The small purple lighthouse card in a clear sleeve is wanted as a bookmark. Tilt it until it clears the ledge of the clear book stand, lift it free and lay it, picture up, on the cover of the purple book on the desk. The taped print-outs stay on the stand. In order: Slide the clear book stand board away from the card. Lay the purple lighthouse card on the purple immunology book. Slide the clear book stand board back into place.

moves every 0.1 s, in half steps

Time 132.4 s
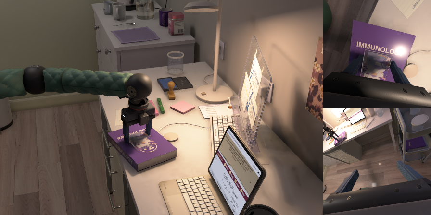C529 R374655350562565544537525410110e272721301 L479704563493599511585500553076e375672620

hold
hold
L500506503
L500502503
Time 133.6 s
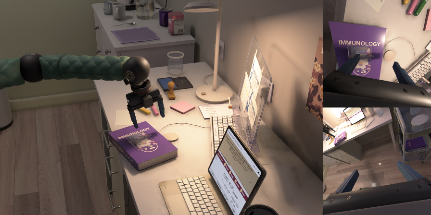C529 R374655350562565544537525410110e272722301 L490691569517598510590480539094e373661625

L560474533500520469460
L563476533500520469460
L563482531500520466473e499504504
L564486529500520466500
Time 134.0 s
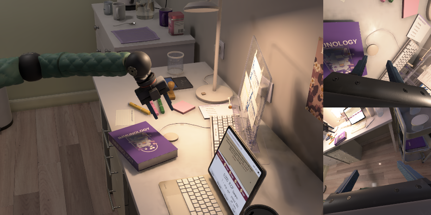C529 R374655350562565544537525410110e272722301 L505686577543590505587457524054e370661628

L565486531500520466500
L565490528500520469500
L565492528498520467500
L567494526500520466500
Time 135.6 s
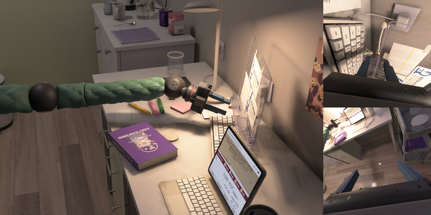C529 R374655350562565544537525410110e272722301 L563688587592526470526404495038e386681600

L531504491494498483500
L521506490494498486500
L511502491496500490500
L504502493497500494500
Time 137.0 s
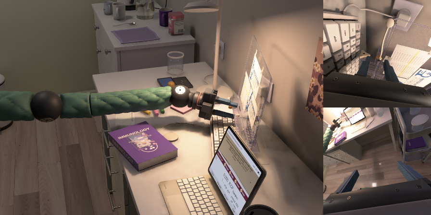C529 R374655350562565544537525410110e272722301 L571689585595514470514401500038e393682584

hold
hold
hold
hold
L492492500
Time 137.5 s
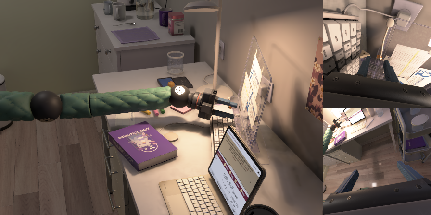C529 R374655350562565544537525410110e272722301 L570690585595514470514401499038e392682585

L490488502501502499462
hold
hold
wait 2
L496494499500498500500
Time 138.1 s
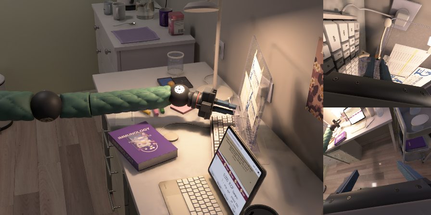C529 R374655350562565544537525410110e272722301 L570689585594513470514401499015e392682585

L499494496500496500500
L503494491500494500500
L506494489500492500500
L507494484499490499500
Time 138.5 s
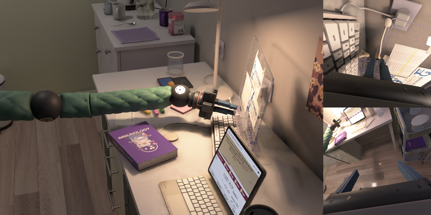C529 R374655350562565544537525410110e272722301 L571689585595514471514401499015e393681584

L507494484499490499500
L506494483500492500500
L503494483500492500500
L503494483499492499500
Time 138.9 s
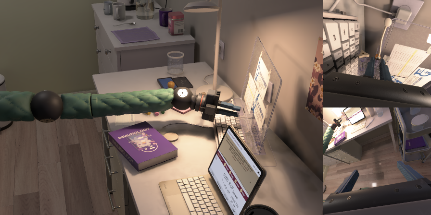C529 R374655350562565544537525410110e272722301 L574689581596514477514401500015e395680580

L501494484499492499500
L500494483499492499500
L498494482500494500500
L497494480500494500500
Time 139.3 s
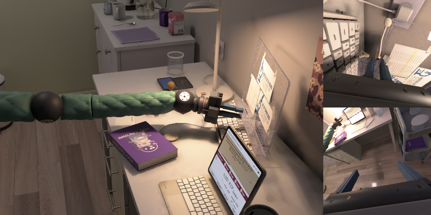C529 R374655350562565544537525410110e272722301 L576689579597514481514401501015e396678577

L496494479499494499500
L496494479499494499500
L496494479499494499500
L496494479
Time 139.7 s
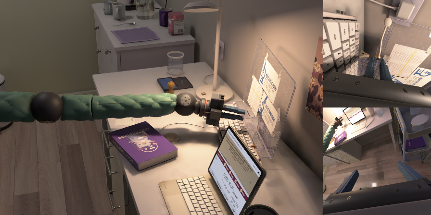C529 R374655350562565544537525410110e272722301 L577689576598514485514401501015e396678575

L496494479500496500500
L494494477500494500500
L493494479
L491494483500498500500
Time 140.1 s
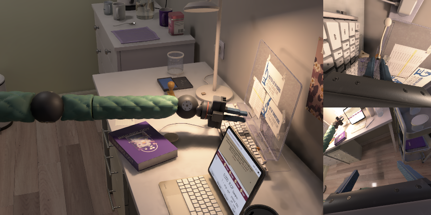C529 R374655350562565544537525410110e272722301 L578689573598514488514401501015e397677573

L491494486500498500500
L489494489
hold
hold
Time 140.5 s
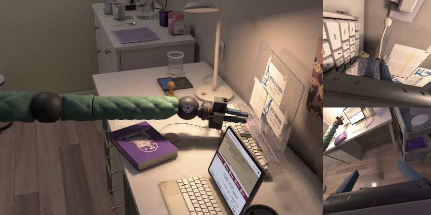C529 R374655350562565544537525410110e272722301 L579689571598514489514401502015e397676572

hold
L489494489499498499500
L490494485e503494483
L490494479500498500500e507490484
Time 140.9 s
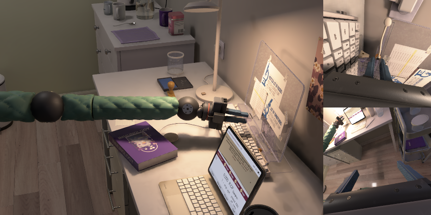C529 R374655350562565544537525411110e272722301 L579689571599513490514401502015e397675572

L491494475500496500500e505492480
L491496472500496500500e505496477
L491496469500496500500e505500474
L488496469500496500500e503508480
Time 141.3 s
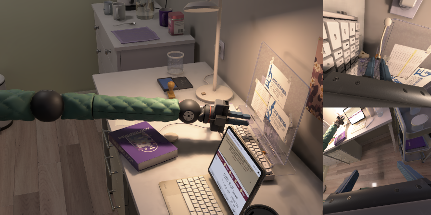C529 R374655350562565544537525410110e272722301 L580689566599513494514401502015e398673569

L488496469499496501500e500514477
L487496470499496501500e504516479
L487496470500496500500
L488496469500496500500
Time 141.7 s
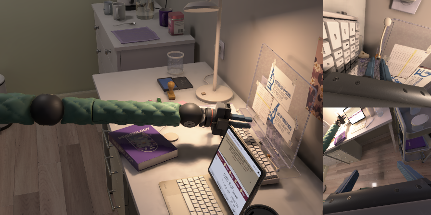C529 R374655350562565544537525410110e272722301 L580689562599514498514401502015e399676566

L490496470500496500500
L490496470
L491496472500498500500
L491496472500498500500
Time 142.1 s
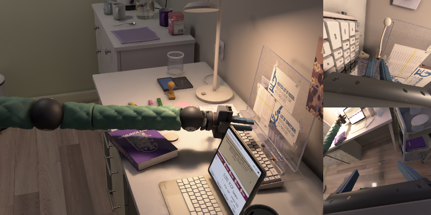C529 R374655350562565544537525410110e272721301 L581689557599514502514401503015e399678561

L490496470500496500500
L490496470
L491494472500498500500
L493494473500498500500
